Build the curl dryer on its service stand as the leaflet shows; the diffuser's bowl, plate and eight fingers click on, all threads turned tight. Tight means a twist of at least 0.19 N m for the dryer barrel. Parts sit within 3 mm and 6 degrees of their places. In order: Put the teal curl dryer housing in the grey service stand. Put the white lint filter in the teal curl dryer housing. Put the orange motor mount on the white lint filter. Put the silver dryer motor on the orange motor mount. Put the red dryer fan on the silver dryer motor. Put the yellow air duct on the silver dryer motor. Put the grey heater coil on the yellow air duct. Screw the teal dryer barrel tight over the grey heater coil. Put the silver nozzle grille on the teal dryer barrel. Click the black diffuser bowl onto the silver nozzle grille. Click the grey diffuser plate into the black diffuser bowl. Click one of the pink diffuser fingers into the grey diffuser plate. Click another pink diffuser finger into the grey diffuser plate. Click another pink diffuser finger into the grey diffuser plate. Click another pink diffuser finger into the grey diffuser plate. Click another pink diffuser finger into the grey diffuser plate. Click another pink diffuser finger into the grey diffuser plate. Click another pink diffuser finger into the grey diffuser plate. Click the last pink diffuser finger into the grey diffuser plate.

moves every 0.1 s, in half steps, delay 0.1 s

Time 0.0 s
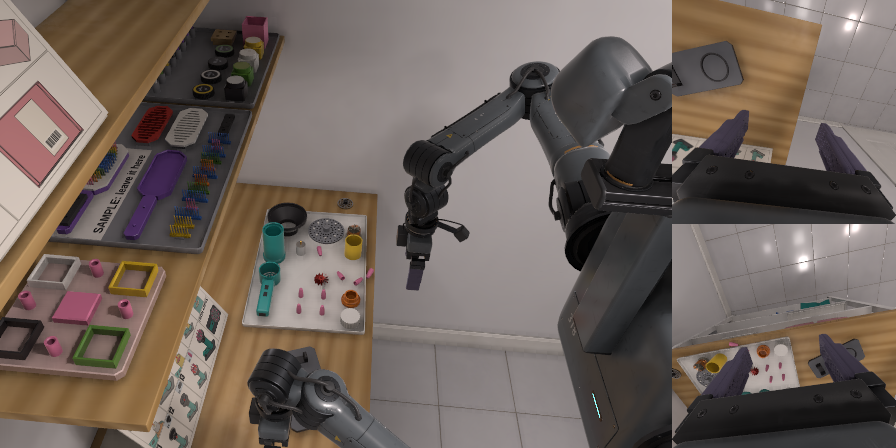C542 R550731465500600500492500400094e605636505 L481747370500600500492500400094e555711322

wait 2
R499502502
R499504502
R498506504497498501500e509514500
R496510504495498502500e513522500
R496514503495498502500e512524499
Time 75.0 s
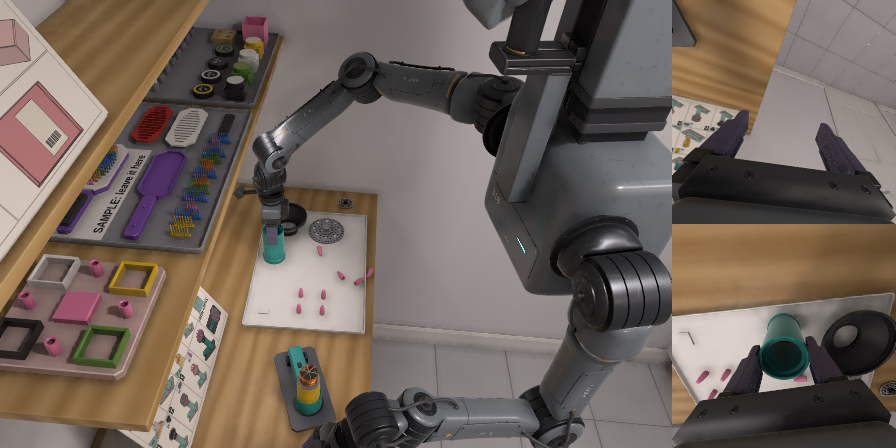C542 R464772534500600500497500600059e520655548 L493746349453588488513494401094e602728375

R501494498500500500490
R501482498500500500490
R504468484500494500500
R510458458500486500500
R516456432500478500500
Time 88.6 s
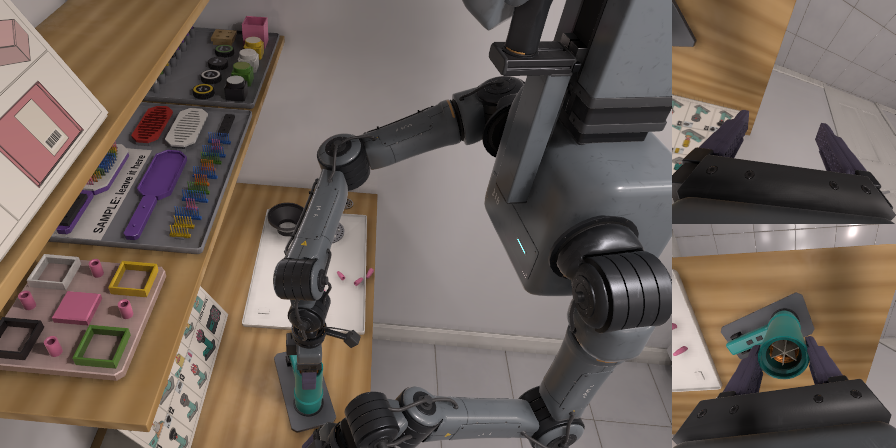C542 R493762416500600500505500400059e508670484 L493746349453588488513494401094e602728375

hold
R501500498500498500500
R501498498500490500500
R501498498500478500500
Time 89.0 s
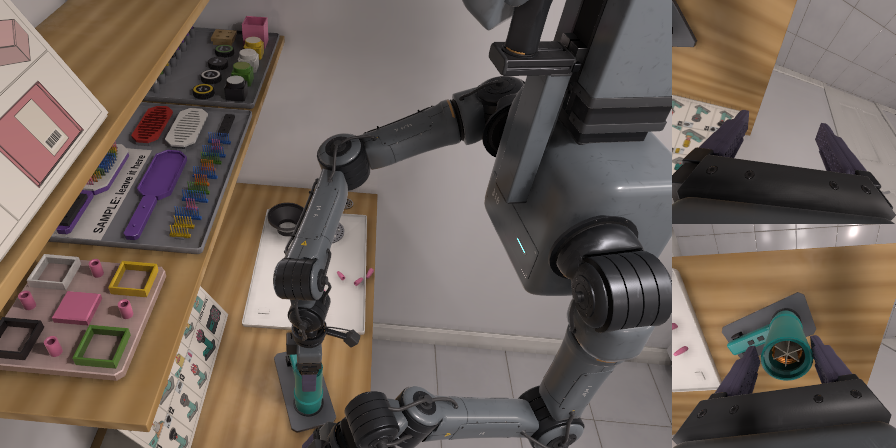C542 R493762417500600500506500400072e508670484 L493746349454588489513494401094e602728375

R500500500500464500500
R500500500500450500500
R500500500500434500500
R501498498500416500500e493472492
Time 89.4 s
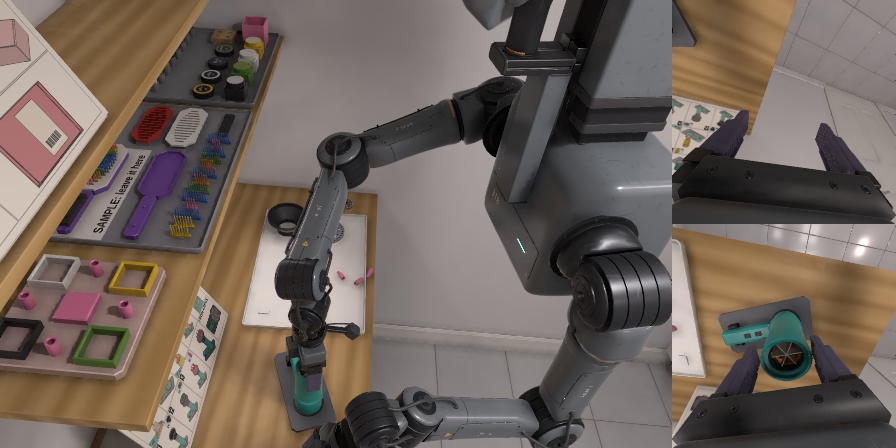C542 R493762417500600500532500405072e508668484 L493746349453588488513494401094e602728375

R500498500500404500500
R497498501500400500500
R500500500500398500500
R501500498500398500500e496466487
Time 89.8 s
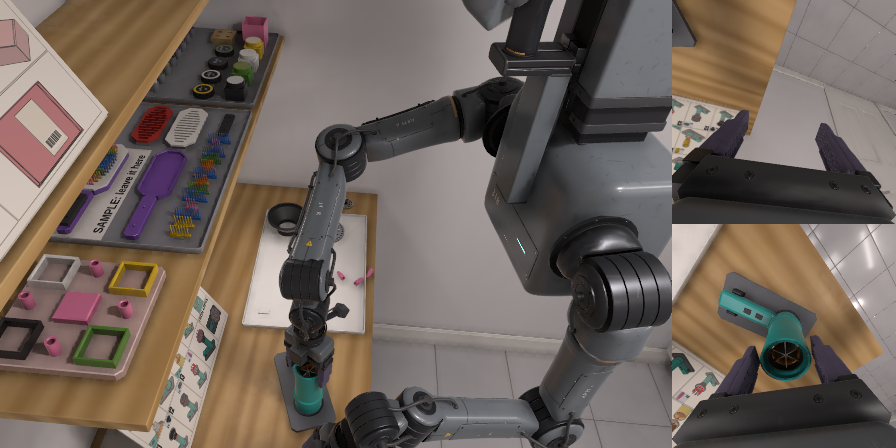C542 R493762417500600500585500448072e507662482 L493746349453588488513494401094e602728375

R500500500501400498500
R500498500500400500500
R500500500500398500500
R500500500500398500500e500464482
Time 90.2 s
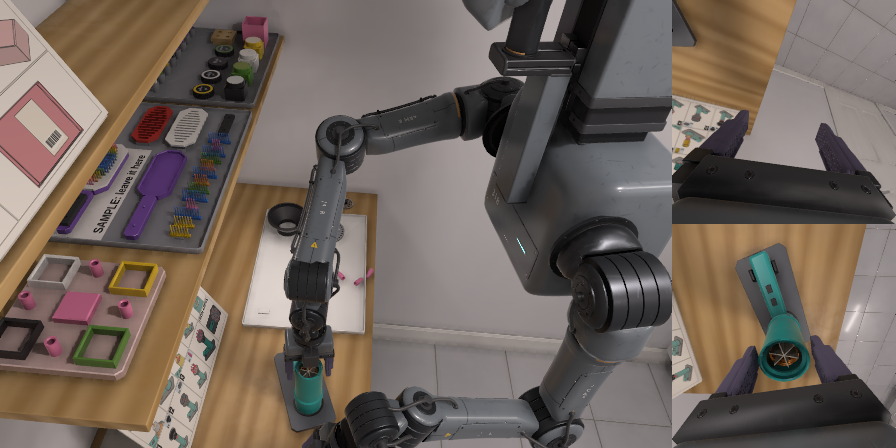C542 R493762417500600500597500523072e506656479 L493746349453588488513494401094e602728375

R500498500500400500500
R499498502500400500500
R500500500500398500500
R500500500500398500500
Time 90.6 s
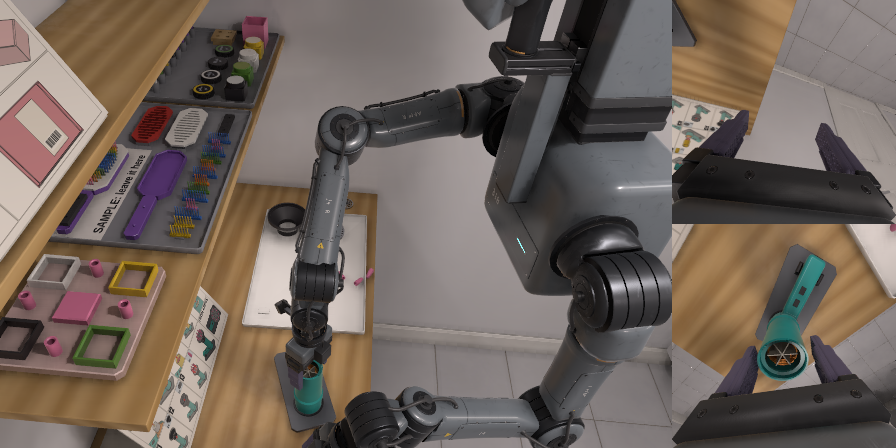C542 R493762417500600500553500585072e506648475 L493746349453588488513494401094e602728375

R500500500500398500500e501490494
R500498500500400500500e498500499
R500500500500400500500e500500500
R498500499498398499500e498502504
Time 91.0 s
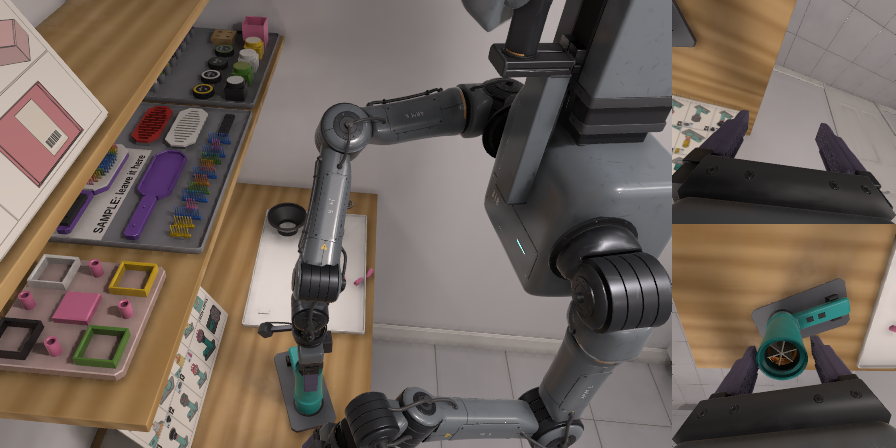C542 R493762417500600500478500598072e506645473 L493746349454588489513494401094e602728375

R500502500500398500500e499504502
R500498500500398500500e499498497
R501498498500398500500e499498497
R499500502500400500500e498504504
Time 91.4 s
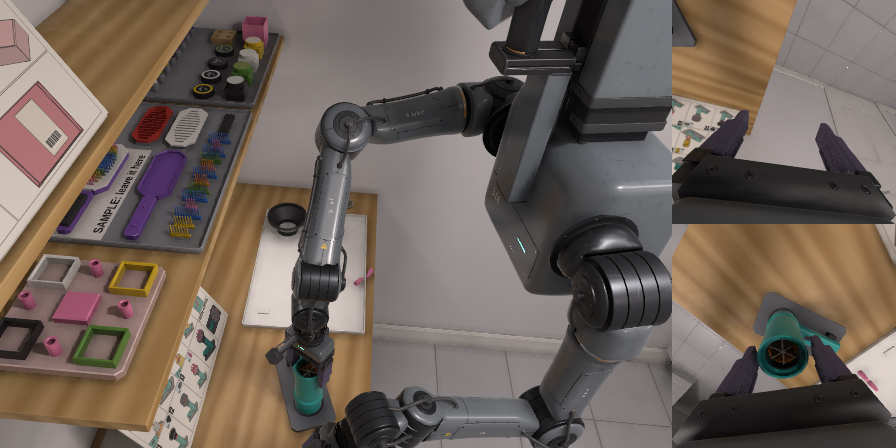C542 R493761417500600500416500554072e507645473 L493746349453588488513494401094e602728375

R499500502500400500500e498504504
R500500500500400500500e499498497
R501500498500410500500e500502500
R500498500500426500500
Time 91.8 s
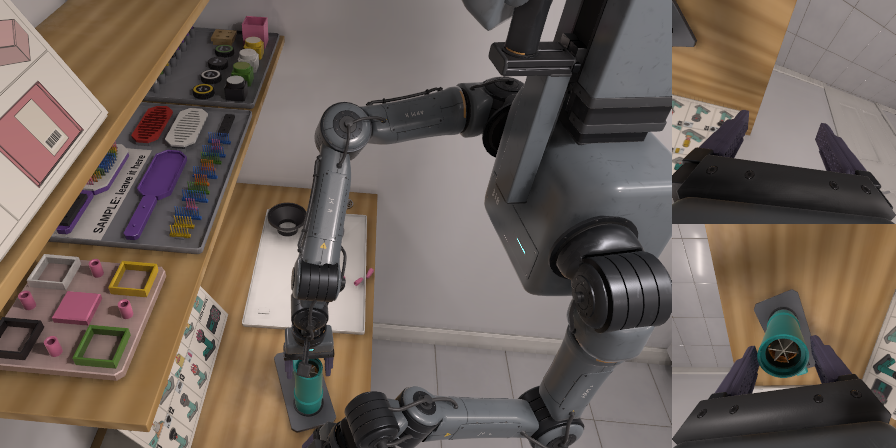C542 R493761417500600500402500480072e506645474 L493746349453588488513494401094e602728375

R499500502500444500500e500492496
R500500500500456500500e501502503
R502500501501472498500
R500500500
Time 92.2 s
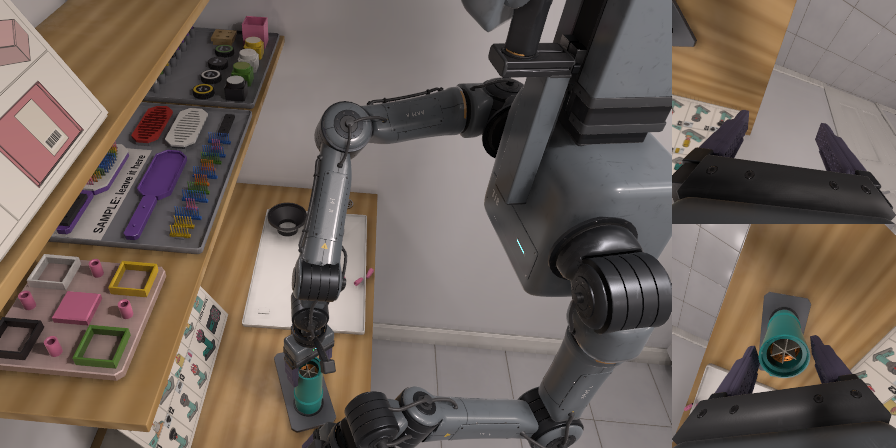C542 R493761417500600500422500438072e506645474 L493746349453588488513494401094e602728375

R501500498500498500500
hold
hold
R500500500500500500496
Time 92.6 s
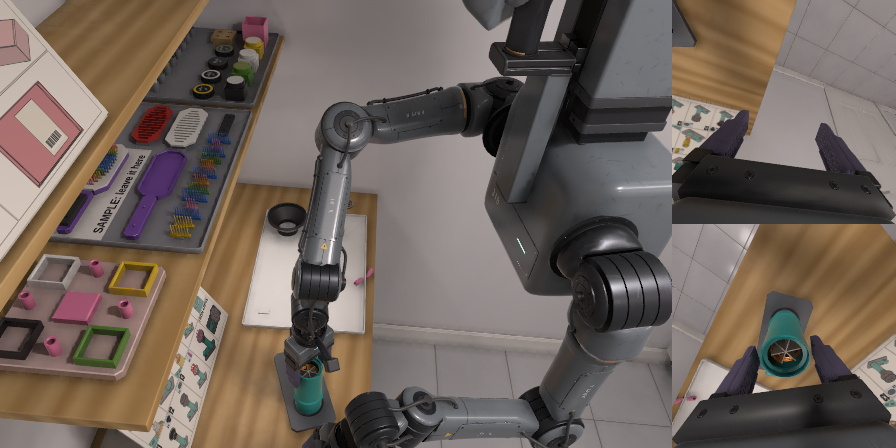C542 R493761417500600500425500434072e507645473 L493746349454588488513494401094e602728375

hold
R500500500500500500496
hold
R500500500500500500496
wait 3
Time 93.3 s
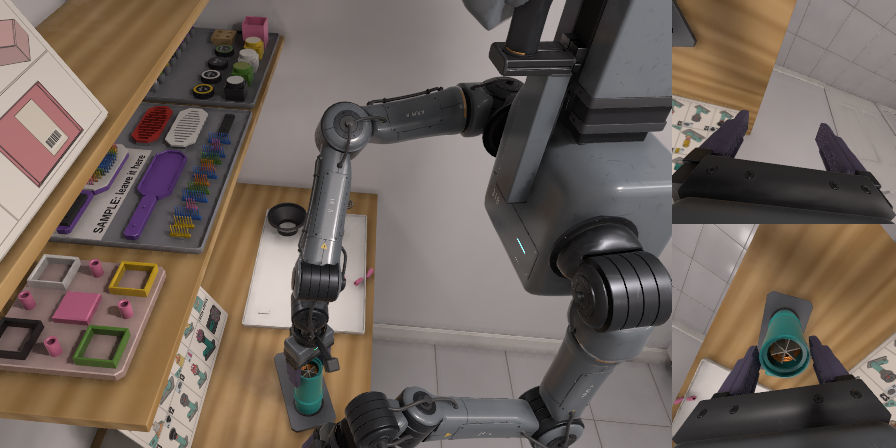C542 R493761417500600500425500434068e507645473 L493746349453588488513494401094e602728375

hold
R500500500500500500496
hold
R499500502500500500496
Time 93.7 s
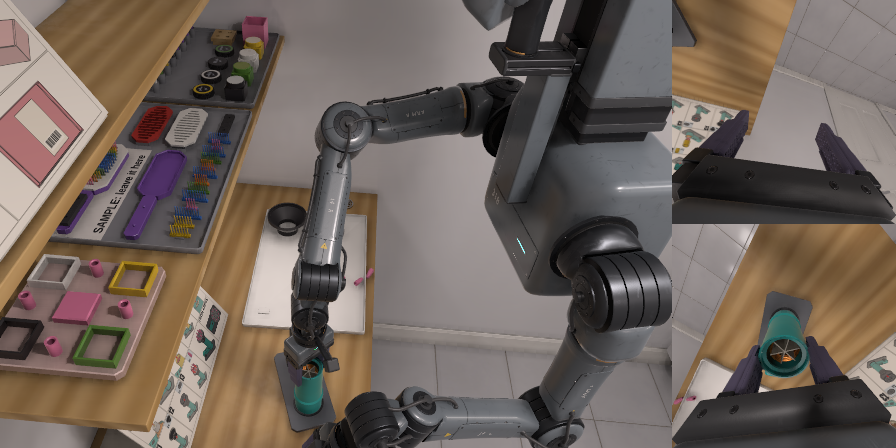C542 R493761417500600500425500434060e507645473 L493746349453588488513494401094e602728375

hold
hold
R500500500500510500500
R500502500500526500496
R500502500500546500500
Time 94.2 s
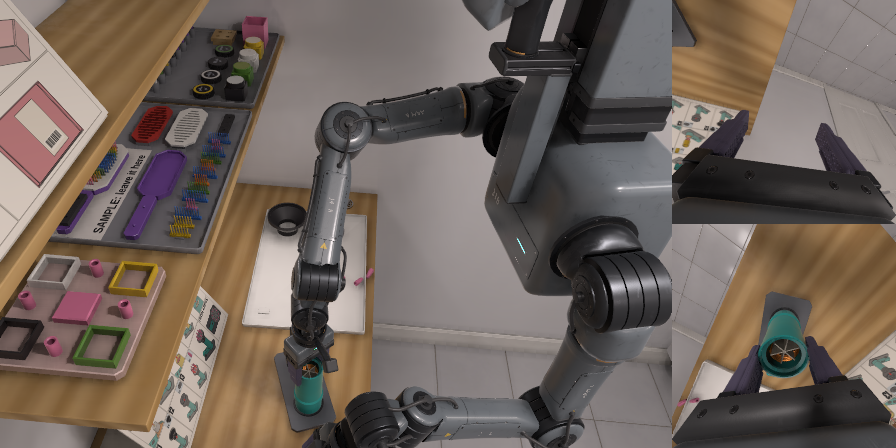C542 R493761417500600500422500438059e506645474 L493746349453588488513494401094e602728375

R502502501500568500500
R502504501500584500500
R500504500500592500500
R500504500500596500505
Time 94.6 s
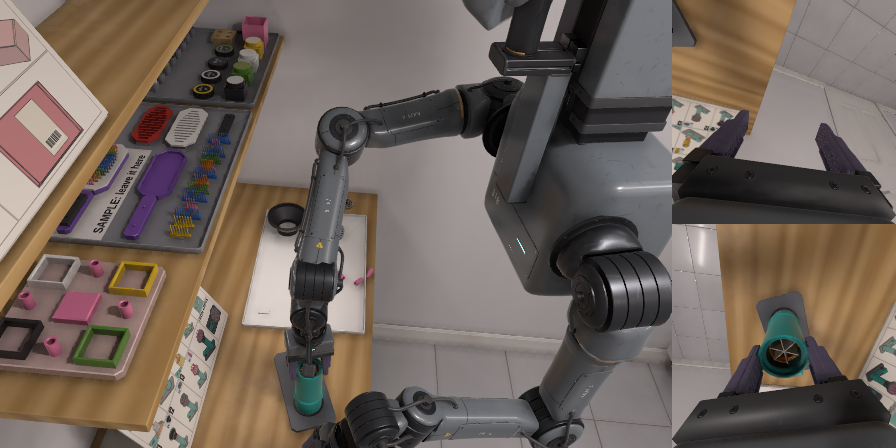C542 R493761417501600500401501488059e506650476 L493746349453588488513494401094e602728375

R500504500499596502500
R500504500499596502500
R500504500500596500500
R500504500500596500500
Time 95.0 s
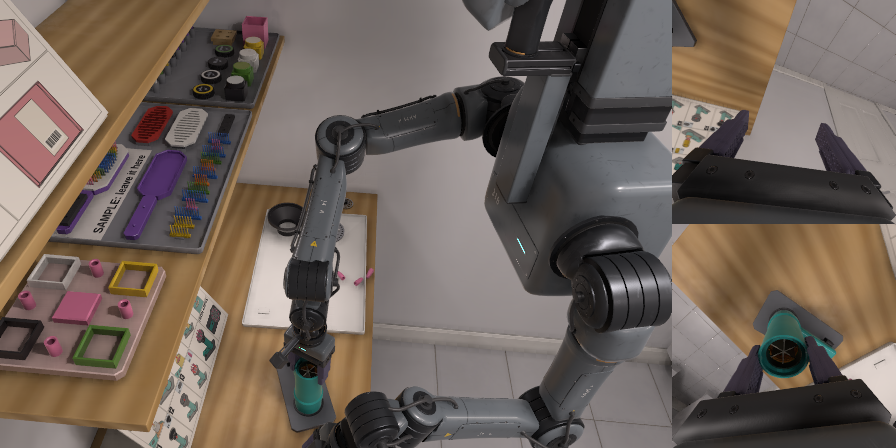C542 R493761417500600500418501557058e506657480 L493746349454588488513494401094e602728375

R500504500500596500500
R497504501500596500500
R497504501502596501500
R497504501502596501500
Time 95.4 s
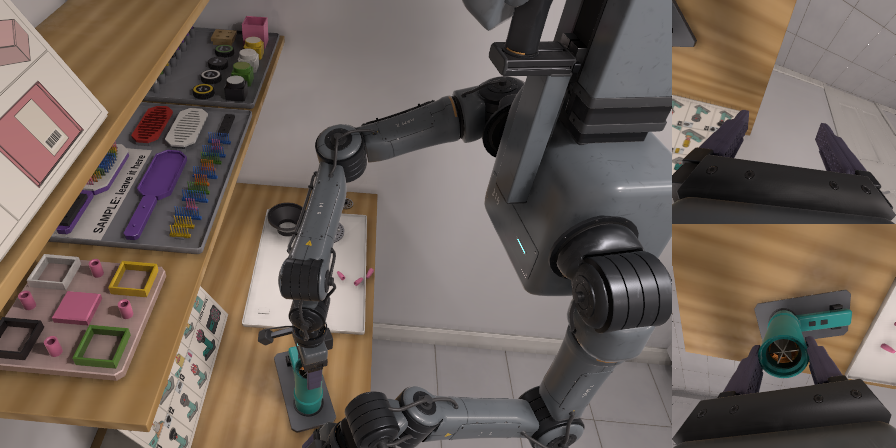C542 R493761416500600500477500597058e507663482 L493746349454588488513494401094e602728375

R497504501500596500500e503510504
R499504502502596501500
R498504504502596501500e500500496
R498504504500596500500e499498502
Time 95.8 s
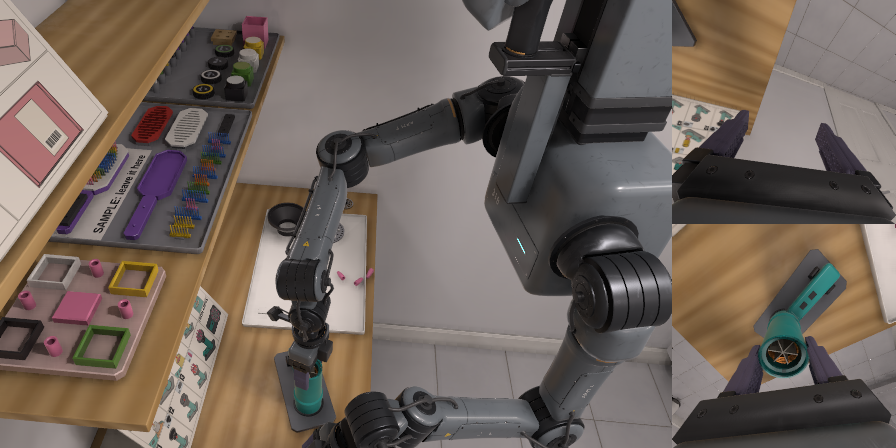C542 R493762416500600500548500588058e508667483 L493746349453588488513494401094e602728375

R498504504500596500500e499498497
R498504504500596500500
R498504504500596500500e500502500
R497504505500596500500e498494499
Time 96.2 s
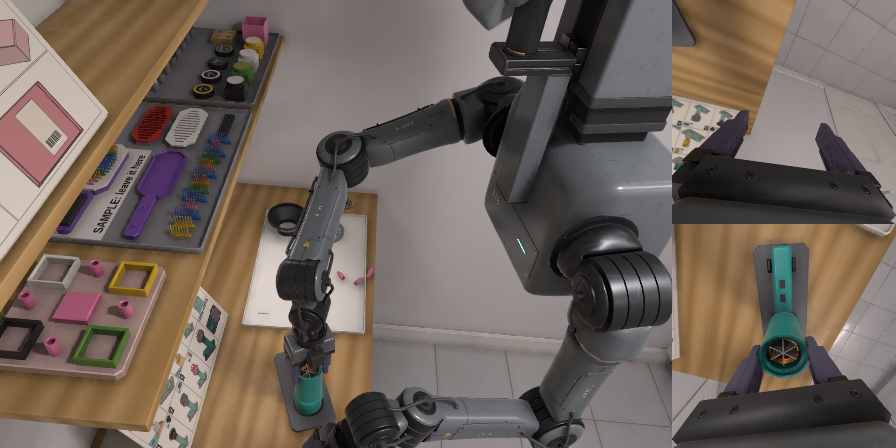C542 R493762416500600500594500533058e508667483 L493746349454588488513494401094e602728375

R497504505500596500500e499498502
R499504506500596500500e499502502
R499504506500596500500e499502502
R499504506500588500500
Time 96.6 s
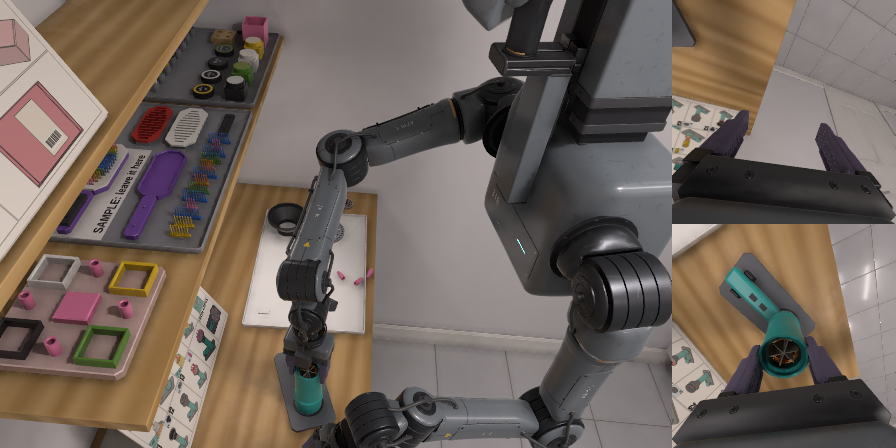C542 R493762416500600500592500461058e508666483 L493746349454588488513494401094e602728375

R500504504500572500500e500500500
R500504504501560498500
R500504504501552498500
R502504505500548500500
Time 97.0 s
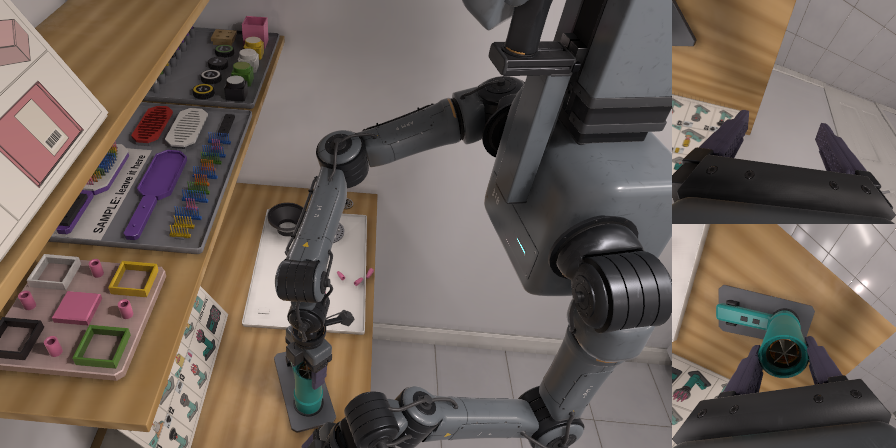C542 R493762416500600500561500420058e508667482 L493746349453588488513494401094e602728375

R502504505500548500500e502508505
R500504504500548500500
R500504504501550498500
R500502504501548498505
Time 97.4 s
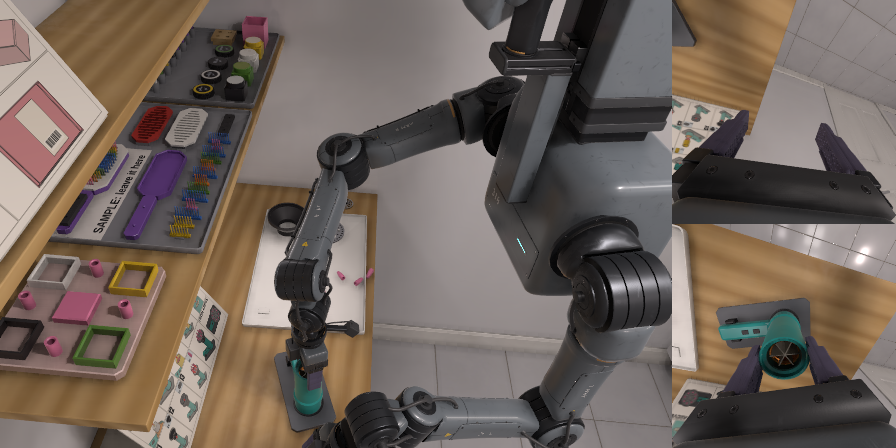C542 R493762416500600500531500405060e508669483 L493746349454588488513494401094e602728375

R498504504502540501500
R498504504502528501500
hold
hold
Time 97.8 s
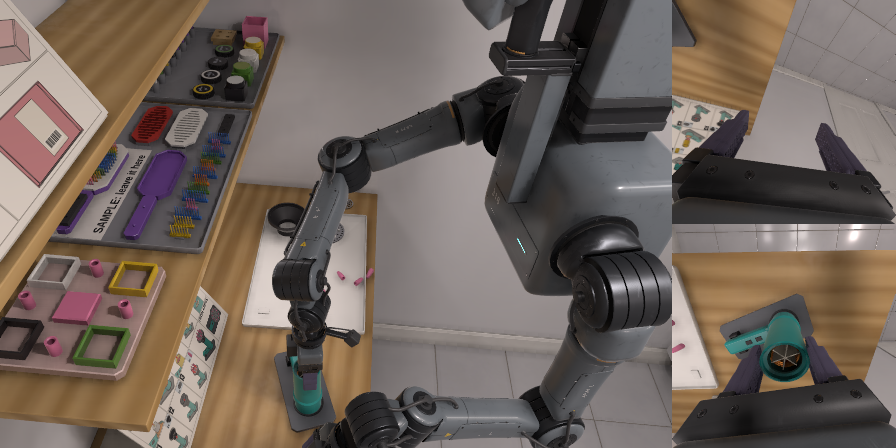C542 R493762416500600500508500400059e509671484 L493746349454588488513494401094e602728375

hold
hold
R497504505500504500513
hold
hold
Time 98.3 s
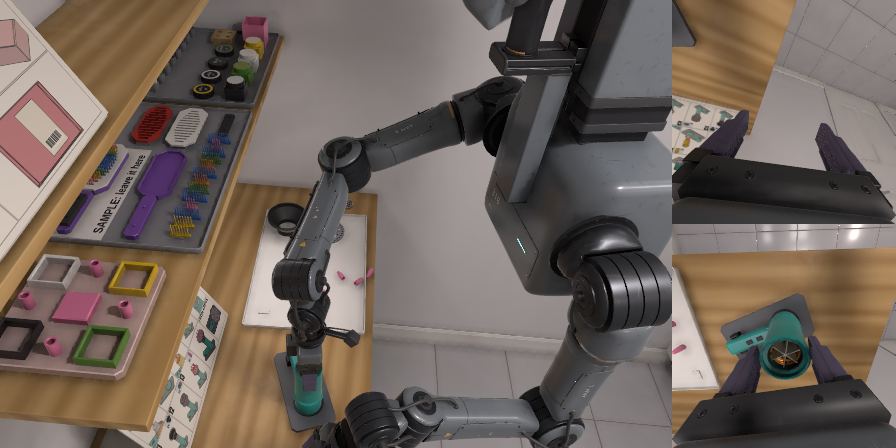C542 R493762417500600500507500400071e509671484 L493746349454588488513494401094e602728375

hold
R501492498
R501480498e494482499
R500462500e486460502
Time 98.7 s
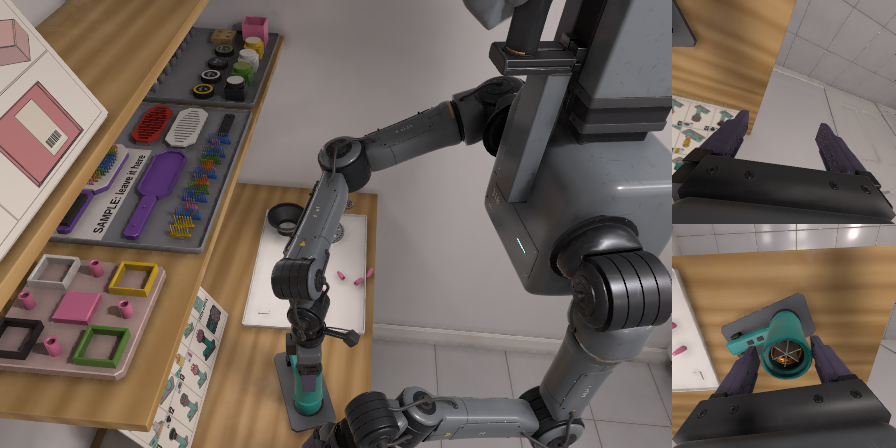C542 R493762417500600500506500400072e509671484 L493746349454588488513494401094e602728375

R498444504e481442506
R502444528500498500500e480440530
R508458564500492500500e481442564
R514484592501488498500e488464586
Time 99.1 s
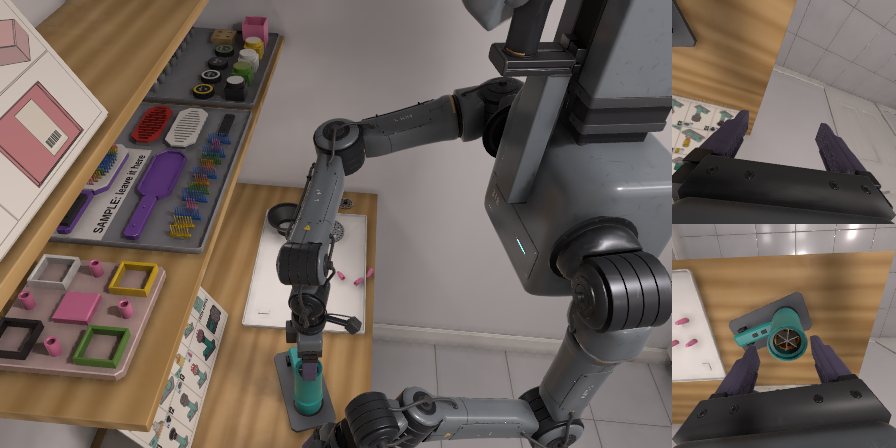C542 R493751419500600500507500400072e505660487 L493746349453588488513494401094e602728375

R515506604501488498500e498490597
R515520608500488500500e507500606
R516522611500486500500e513500603
R514522610500486500500e521502598
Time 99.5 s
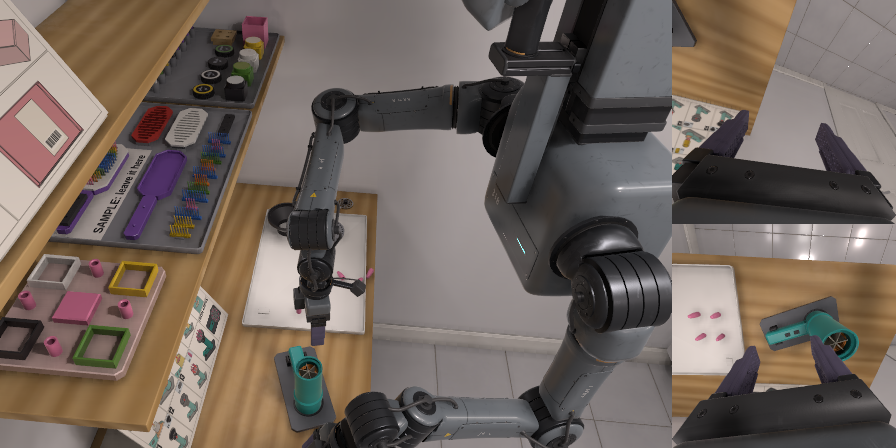C542 R496751441500600500516500401072e504656509 L493746349454588489513494401094e602728375

R515522608500486500500e528502597
R517522609501486498500e533498595
R514522610501488498500e540498594
R513522607500488500500e549504594
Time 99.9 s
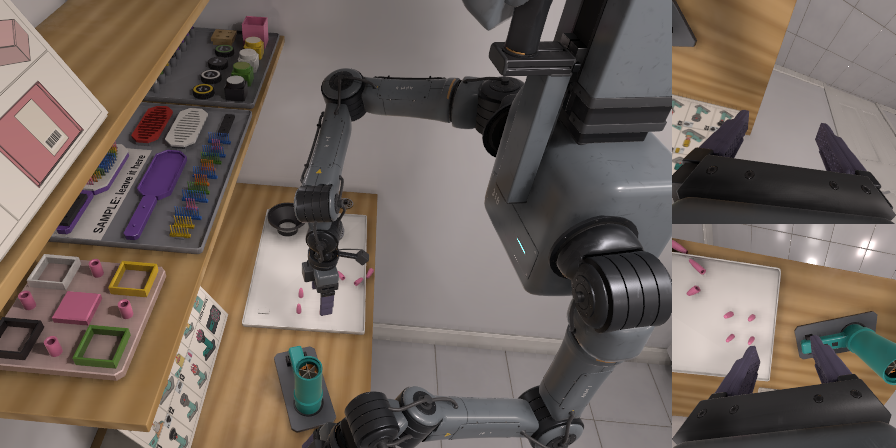C542 R500756466500600500527500404072e510655531 L493746349453588489513494401094e602728375

R515522608500486500500
R517522609500486500500
R514522610500486500500
R514522610500486500500
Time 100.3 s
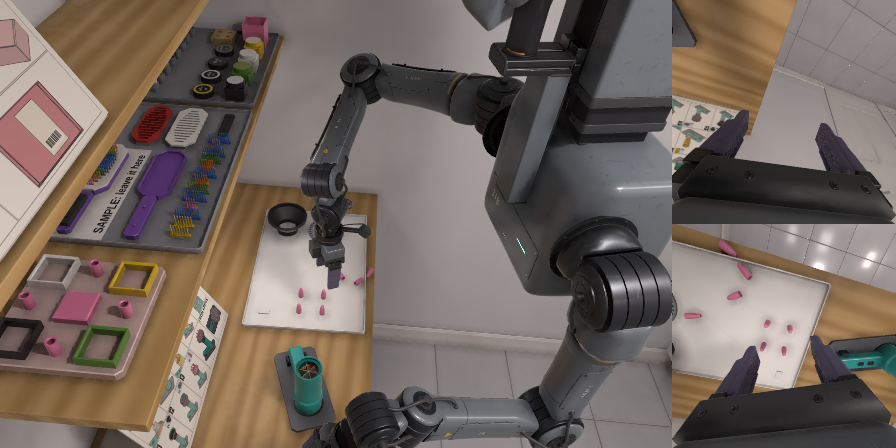C542 R503761490500600500537500407072e522656551 L493746349453588489513494401094e602728375

R515520608500488500500
R515520608500488500500e568490556
R515522608500486500500e566484551
R512522609500486500500
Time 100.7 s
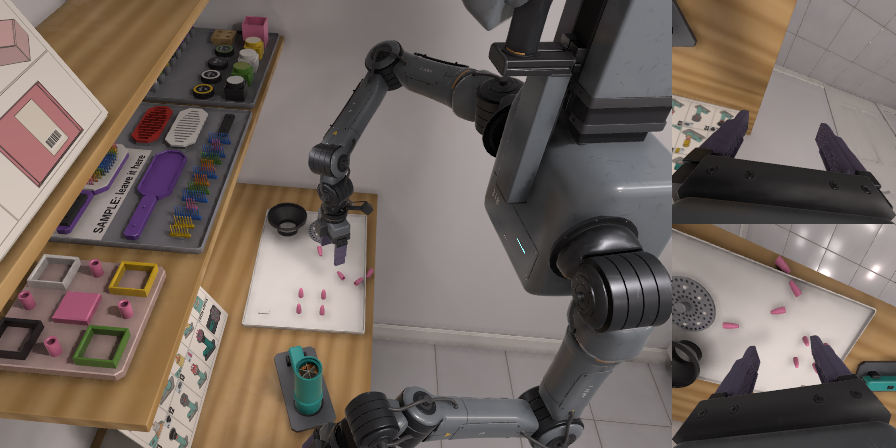C542 R506765514500600500546500411072e538654566 L493746349453588489513494401094e602728375

R514522610502486501500
R517520609502486501500
R515520608500488500500
R514522610500488500500
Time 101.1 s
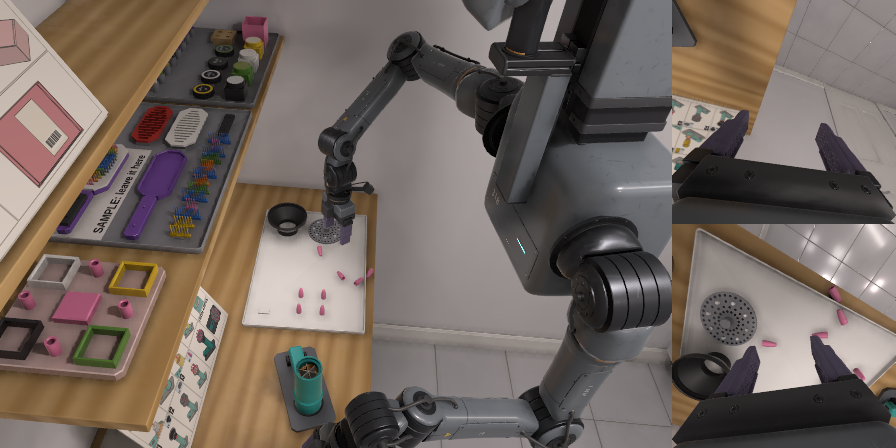C542 R509770538500600500555500417072e552652575 L493746349453588489513494401094e602728375

R515522608500486500500
R515524608500486500500
R513526607501488503500
R514530606501490503500
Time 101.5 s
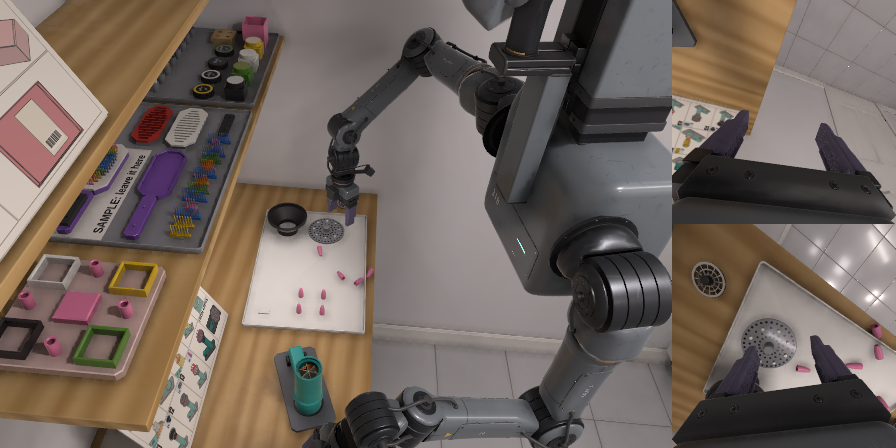C542 R513775563501600500563499423072e561652578 L493746349453588489513494401094e602728375

R516534606500490500500
R512534597500492500500
R510534588502494501500
R508528569502494501500
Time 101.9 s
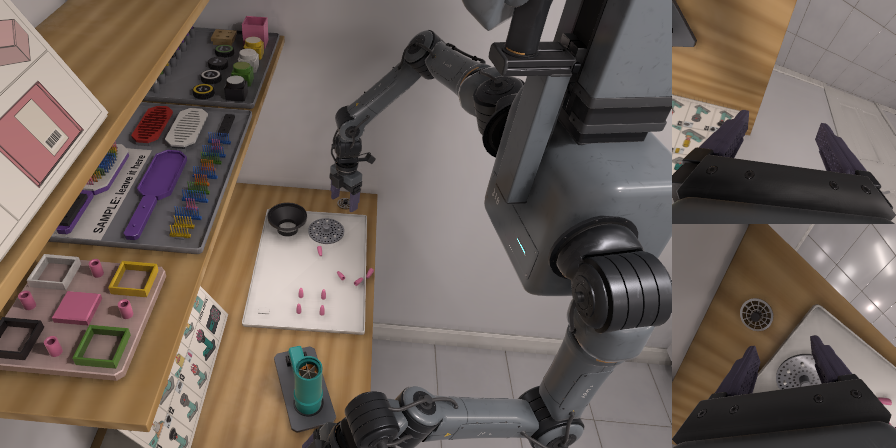C542 R516783586500600500569500428072e562654578 L493746349453588489513494401094e602728375

R507520544
R504510524
hold
hold
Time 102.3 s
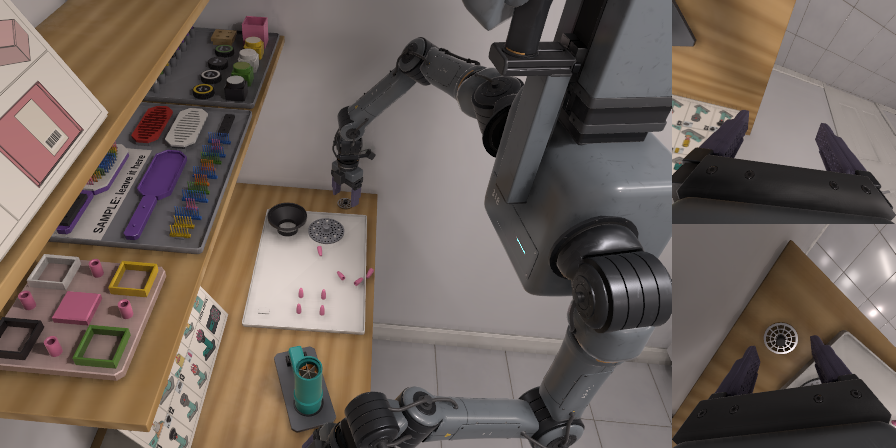C542 R517787596500600502570501429072e559657577 L493746349453588488513494401094e602728375

hold
hold
hold
R504510506493496501460
R504520511493496501460
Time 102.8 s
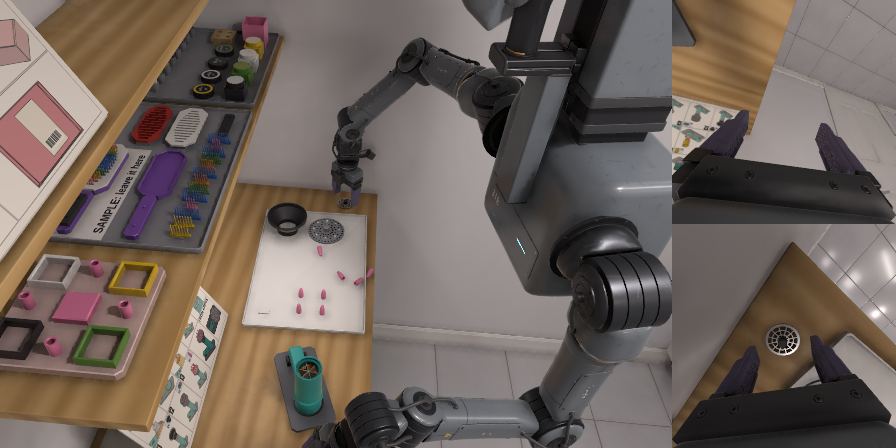C542 R517787596500600503570502429072e559657577 L493746349453588488513494401094e602728375

R504524511492494503460
R504524509
R504518504487494504467
hold
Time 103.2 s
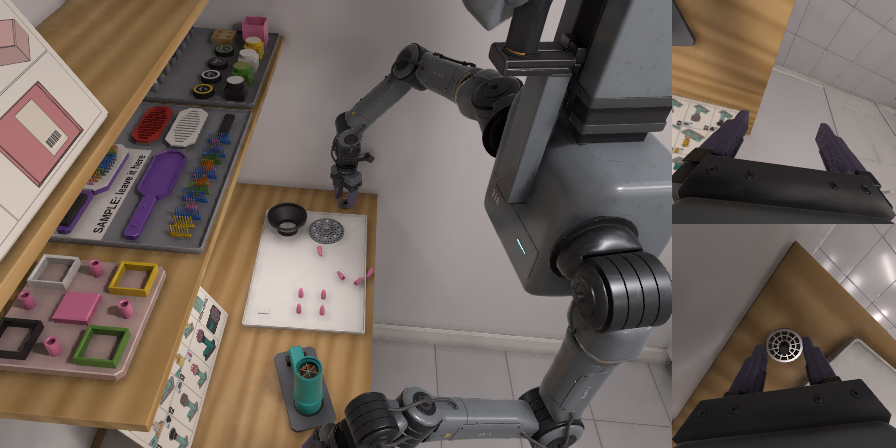C542 R517792597502600504570502429043e555660575 L493746349453588488513494401094e602728375

hold
hold
hold
hold
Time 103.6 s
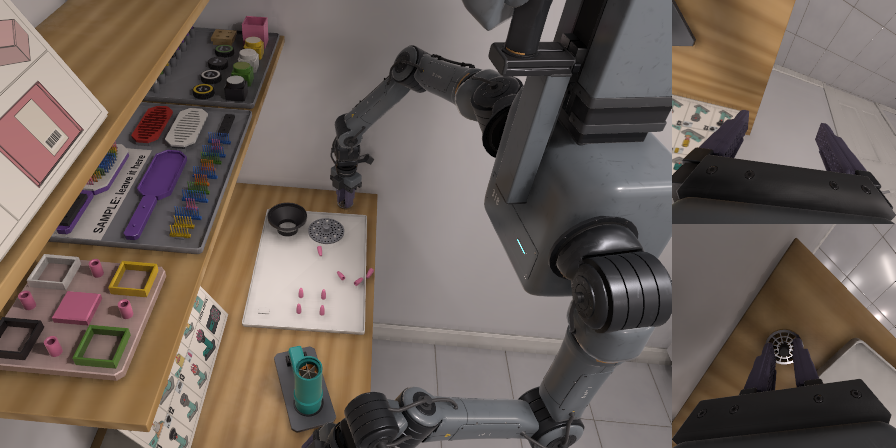C542 R517792597503600505570502429024e555661574 L493746349453588488513494401094e602728375

hold
R506502505487496507476
hold
R506502505
hold
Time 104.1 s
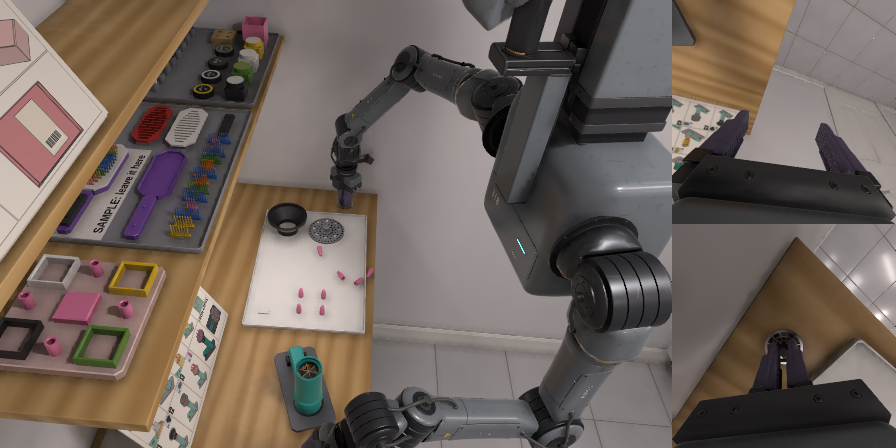C542 R517792597502600505570502429013e555661575 L493746349453588488513494401094e602728375

R506494505
R506482505
R504468491491494504500
R503454463493492501500
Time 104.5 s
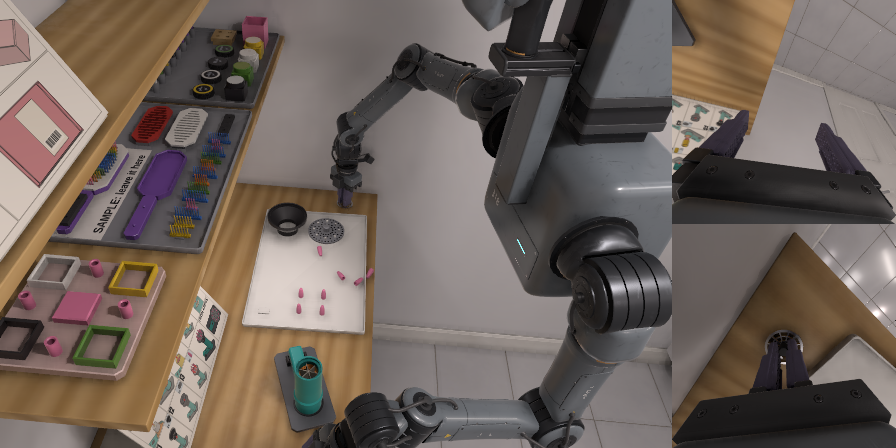C542 R517790596500600502571502429012e556660575 L493746349453588488513494401094e602728375

R493454425496492500500
R483464395500492500500
R483468386501492498500
R484468389501492498500
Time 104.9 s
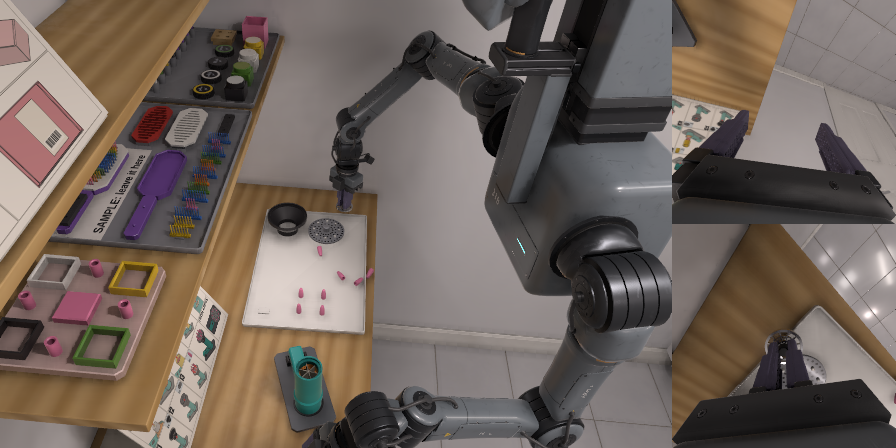C542 R515781579499600500575501434012e562654579 L493746349453588488513494401094e602728375

R484468389500492500500
R486470390500490500500
R486470390501490498500
R484468389501492498500
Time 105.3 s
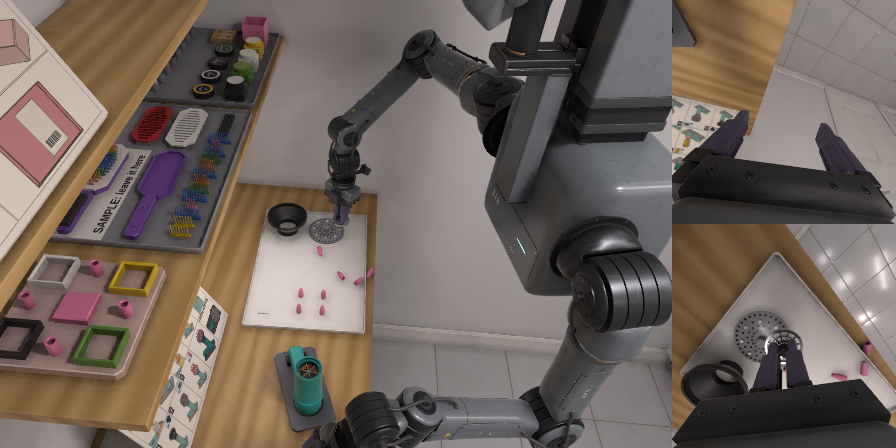C542 R512774554500600501580501440012e561653578 L493746349454588488513494401094e602728375

R484468389500492500500e452500480
R486470390500492500500
R483470391502492501500
R484470389503490499500
